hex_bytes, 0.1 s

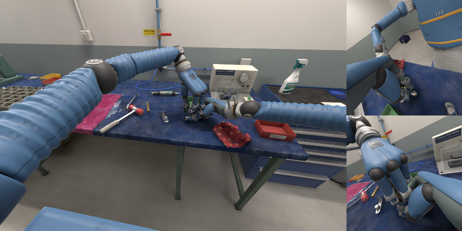R 113 454 613, -79 62 5, 7 0 100, 8, tips 28 51 198, 30 97 200, 11 72 101, -18 68 90. L 102 407 611, 0 100 0, -72 0 70, 2, tips 27 -56 198, 42 -82 199, 10 -87 199, -18 -69 89. Camera 491, 0 59 80, 100 0 0

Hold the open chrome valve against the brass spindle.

800800800800800800FFF8008008008008008008008008008008008008008008008017F8800F8C7FF8208038027E68018007E8800800800800
